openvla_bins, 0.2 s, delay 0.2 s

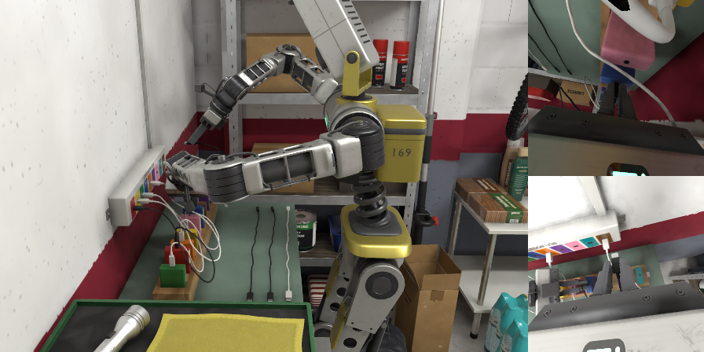R -219 -115 1476, -65 71 28, 2 -36 93, 15. L -211 75 1399, 1 49 87, -100 -2 2, 9. Base. Camera 703, 0 -93 -35

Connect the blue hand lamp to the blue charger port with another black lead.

128 128 128 128 128 128 1 128 123 126 131 128 127 0 128 128 128
